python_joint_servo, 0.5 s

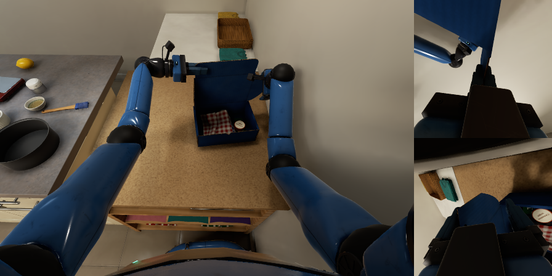R joints 7 39 82 2 -80 86, 769 -297 202, 65 -5 -76, -76 3 -65, 92. L joints -2 56 45 80 -84 90, 745 -23 321, 11 -98 -14, 98 8 20, 6. Torso joints 636. Base. Head -3 54. Camera 103 -4 752, 58 -3 -81, -5 -100 0
right.servo_j([0.126, 0.680, 1.427, 0.031, -1.396, 1.497])
right.gripper.move(0.092)
left.servo_j([-0.030, 0.979, 0.784, 1.404, -1.460, 1.578])
left.gripper.move(0.006)
torso.move(0.636)
base.move(0.000, 0.000, 0.000)
head.move(-0.049, 0.950)

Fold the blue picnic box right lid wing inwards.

right.servo_j([0.149, 0.597, 1.560, 0.048, -1.449, 1.460])
left.servo_j([-0.030, 0.981, 0.777, 1.406, -1.459, 1.573])
left.gripper.move(0.000)
